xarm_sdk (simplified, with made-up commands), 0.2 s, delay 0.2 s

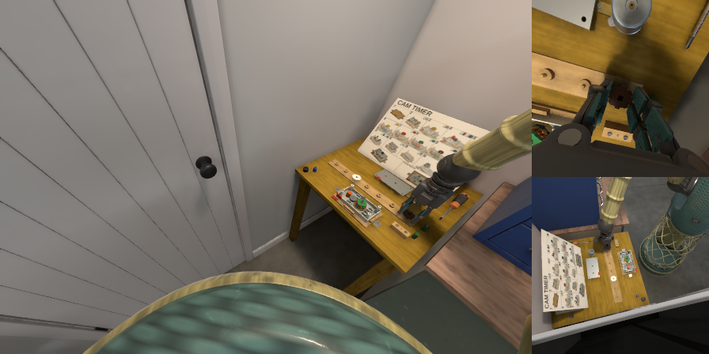R 592 -463 837, 0 0 -100, -75 -66 0, 35. Camera 130 13 1414, 69 12 -72, 17 -98 0
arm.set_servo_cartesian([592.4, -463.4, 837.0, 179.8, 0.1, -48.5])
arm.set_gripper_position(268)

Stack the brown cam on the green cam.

arm.set_servo_cartesian([596.9, -419.1, 881.8, 179.8, 0.0, -48.5])
arm.set_gripper_position(225)
